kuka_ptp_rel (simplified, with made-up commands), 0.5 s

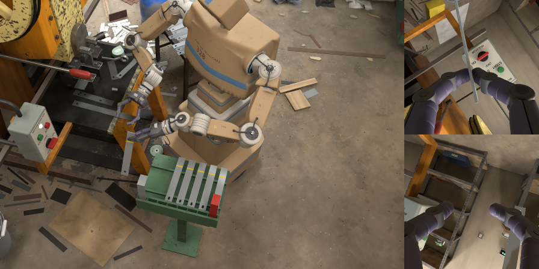R joints 51 29 -88 109 46 -64 -72, 533 -117 107, 90 13 -41, -28 90 -33, 42, tips 0 -30 146, 0 29 147. L joints 75 29 -66 92 -31 -28 -43, 619 68 243, 74 -57 -37, 67 52 53, 0, tips 0 6 145, 0 -6 145. Torso joints 321. Base. Camera 1111 885 1655, -42 -37 -83, -71 70 5

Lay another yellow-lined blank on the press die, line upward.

R: PTP_REL {A1 0.04, A2 -0.04, A3 -0.07, A4 0.00, A5 0.13, A6 -0.04, A7 -0.09}
R: GRIP(42.3)
L: PTP_REL {A1 2.50, A2 -9.69, A3 5.39, A4 -8.80, A5 -9.38, A6 -4.08, A7 20.51}
